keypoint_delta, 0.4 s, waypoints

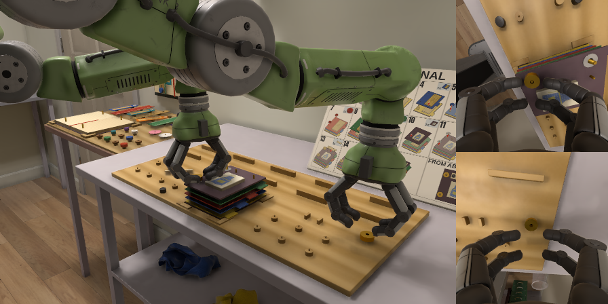R 225 339 567, -6 100 -7, 79 0 -61, 32, tips 18 -24 131, 18 24 131, -18 24 130, -18 -23 131. L -65 317 730, 4 100 -7, 90 0 43, 29, tips 19 22 130, 18 -23 131, -18 -14 129, -18 13 128. Base. Camera 1183, -1 33 94, 100 2 0

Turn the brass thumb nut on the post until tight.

R500500500496500503503500497t500500500i500500500m500500500r500500500 L504500505478500535545500490t500499500i500501500m500494501r500508502 B500500500
